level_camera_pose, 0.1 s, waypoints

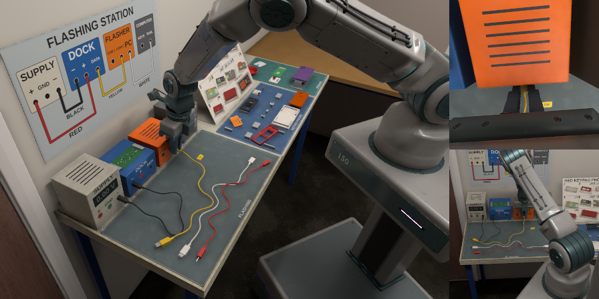R -112 620 739, -10 99 4, 45 1 90, 12. Base. Camera 666, 3 64 77, 100 -5 0
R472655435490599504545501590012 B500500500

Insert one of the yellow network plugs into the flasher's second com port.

R472656434490599504545501589025
